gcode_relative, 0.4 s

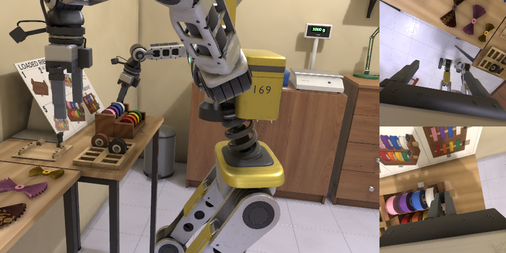R 366 -477 102, 35 -6 -94, -18 -98 0, 11. L 362 233 268, 0 0 -100, 0 -100 0, 110. Base. Camera 160 914 458, -6 -95 -31, -100 4 6

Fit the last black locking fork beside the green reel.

T1 G91 G1 X-0.2 Y0.4 Z1.8 A0.0 B0.0 C0.0 S26.0
